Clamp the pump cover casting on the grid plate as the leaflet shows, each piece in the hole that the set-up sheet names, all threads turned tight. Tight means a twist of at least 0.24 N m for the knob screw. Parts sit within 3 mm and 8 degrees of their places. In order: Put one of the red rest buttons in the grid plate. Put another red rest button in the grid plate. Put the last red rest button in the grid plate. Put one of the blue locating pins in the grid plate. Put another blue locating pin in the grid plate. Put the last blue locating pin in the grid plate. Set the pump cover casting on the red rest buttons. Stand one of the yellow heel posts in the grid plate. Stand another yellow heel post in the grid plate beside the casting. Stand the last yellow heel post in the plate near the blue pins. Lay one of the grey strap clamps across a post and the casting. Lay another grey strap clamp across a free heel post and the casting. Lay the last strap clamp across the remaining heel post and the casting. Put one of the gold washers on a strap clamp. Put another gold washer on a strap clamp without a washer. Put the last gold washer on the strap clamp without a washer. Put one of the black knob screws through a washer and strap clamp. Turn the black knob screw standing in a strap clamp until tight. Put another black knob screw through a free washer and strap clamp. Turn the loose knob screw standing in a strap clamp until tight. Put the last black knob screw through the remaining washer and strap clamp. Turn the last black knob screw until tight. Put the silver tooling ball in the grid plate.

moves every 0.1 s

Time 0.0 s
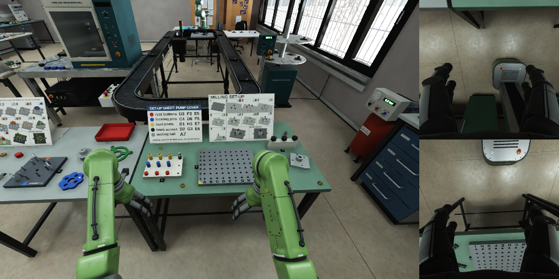C540 R540650328500600500400500500126t518426647i518574647m482574647r482426647e547615256 L426650331500600500600500500126t518574647i518426647m482426647r482574647e444612261 E500540

R500499499 L500499499
R500497499 L500497499
R500491499e500492500 L500491499e500492500
R501484499e500485500 L501484499e500485500
R501477499e500478501 L501476499e500479501
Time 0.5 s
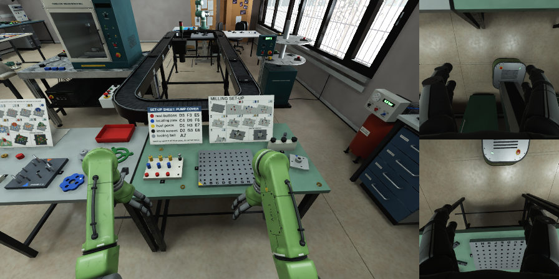C540 R540649328500600500400500500126t518426647i518574647m482574647r482426647e547615256 L426649331500600500600500500126t518574647i518426647m482426647r482574647e444613261 E500540

R500475499e500476501 L500474499e500477501
R500474499e500476501 L500474499e500477501
R500476499e500477500 L500476499e500478501
R500478499e500478500 L500478499e500478500
R500478499e500478500 L500478499e500478500
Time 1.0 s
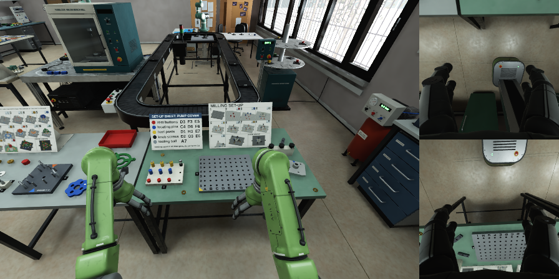C540 R540648328500600500400500500126t518426647i518574647m482574647r482426647e547615256 L425649331500600500600500500126t518574647i518426647m482426647r482574647e444613261 E500540

R501478499e500478500 L501478499e500478500
R501480499e500480500 L501480499e500478499
R500485498e500486500 L500485498e500483499
Re500493500 Le500492500
hold
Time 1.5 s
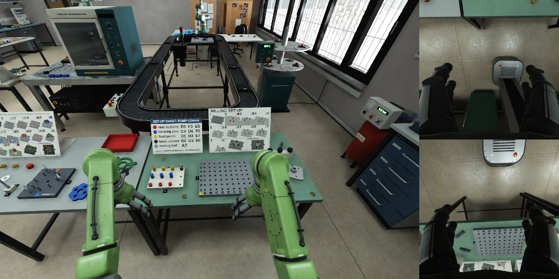C540 R540650328500600500400500500126t518426647i518574647m482574647r482426647e547615256 L425650331500600500600500500126t518574647i518426647m482426647r482574647e444612261 E500540

hold
hold
hold
L501499499
B504498500
B511495500
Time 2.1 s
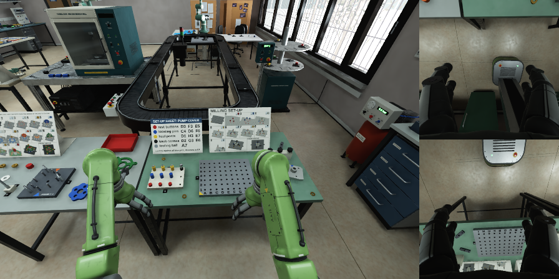C539 R540649328500600500400500500126t518426647i518574647m482574647r482426647e547614257 L426650331500600500600500500126t518574647i518426647m482426647r482574647e445612261 E500540

B520492501
B528489502
B535486502
B541483502
B546480502
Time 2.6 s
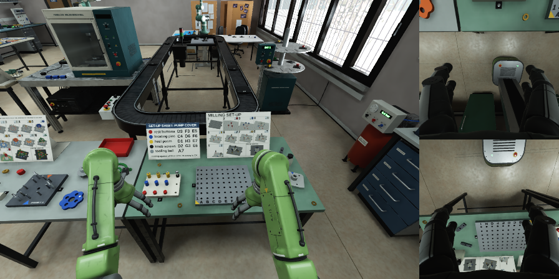C539 R540649328500600500400500500126t518426647i518574647m482574647r482426647e549614260 L426649332500600500600500500126t518574647i518426647m482426647r482574647e446612264 E500540

B551478502
B554478502
B557477502
B558476502
B557476503
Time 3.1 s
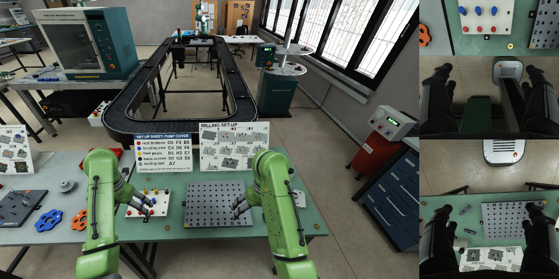C540 R540649328500600500400500500126t518426647i518574647m482574647r482426647e548614260 L426649331500600500600500500126t518574647i518426647m482426647r482574647e446612264 E500540

B556477503
B553478502
B549480502
R500498497 B545482502
B539484502
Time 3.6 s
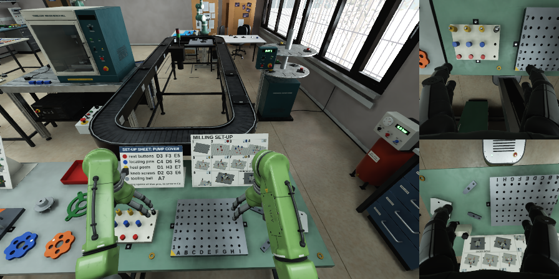C540 R540649327500600500400500500126t518426647i518574647m482574647r482426647e547614255 L425650330500600500600500500126t518574647i518426647m482426647r482574647e444612259 E500540

B532486501
R499499498 B525489501
B517493501
B508497501
hold
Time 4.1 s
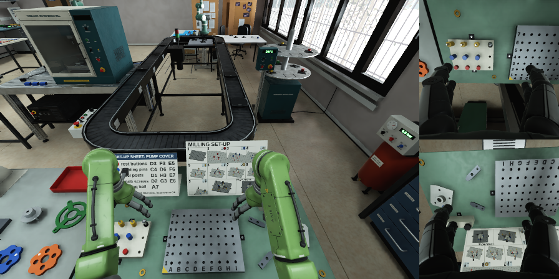C540 R540650327500600500400500500126t518426647i518574647m482574647r482426647e546614254 L425650330500600500600500500126t518574647i518426647m482426647r482574647e444612258 E500540

hold
hold
hold
hold
hold
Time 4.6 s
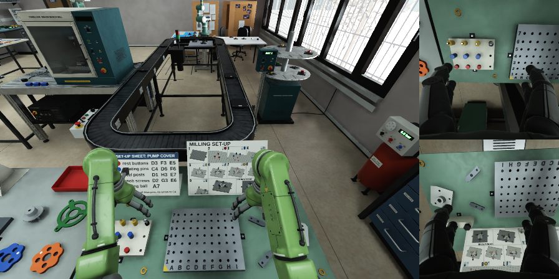C539 R540649328500600500400500500126t518426647i518574647m482574647r482426647e547614257 L426649331500600500600500500126t518574647i518426647m482426647r482574647e445612261 E500540

hold
hold
hold
hold
E500503
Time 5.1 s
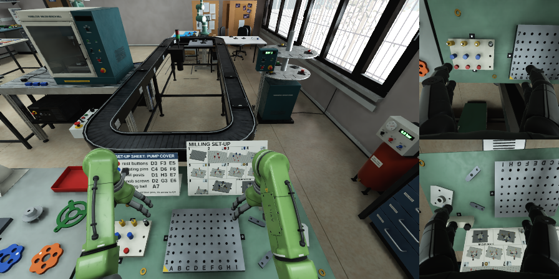C540 R540649328500600500400500500126t518426647i518574647m482574647r482426647e547614256 L426649331500600500600500500126t518574647i518426647m482426647r482574647e445612261 E500540

E500520
E501547
E502570
E502576
E501558
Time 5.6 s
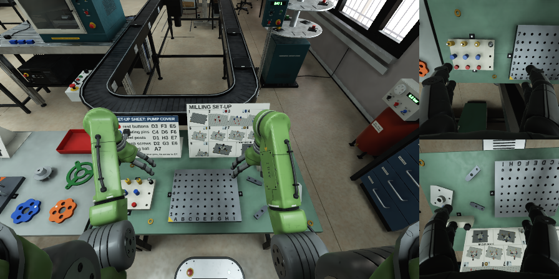C553 R541645331500600500400500500126t518426647i518574647m482574647r482426647e547610259 L426645335500600500600500499126t518574647i518426647m482426647r482574647e445607264 E500553

hold
hold
hold
hold
hold
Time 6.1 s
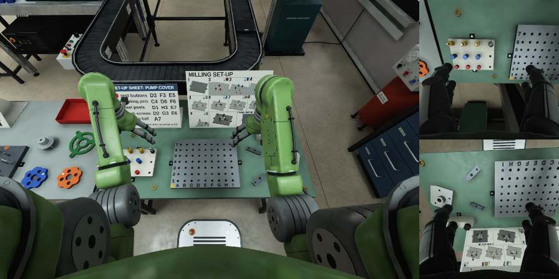C560 R541643333500600500400500501126t518426647i518574647m482574647r482426647e547608261 L426643337500600500600500499126t518574647i518426647m482426647r482574647e445605266 E500560

hold
R508506499t500501500i500499500m500499500r500501500 L499503497499501500500t500499500i500501500m500501500r500499500
R517514500t500507500i500494500m500494500r500506500 L498506495498503500500t500493500i500507500m500507500r500493500
R527523501t500512500i500488500m500488500r500512500 L497508494498503500500t500488500i500512500m500512500r500488500
R535530502t500511500i500489500m500489500r500511500 L497508495498503500500t500489500i500512500m500512500r500488500
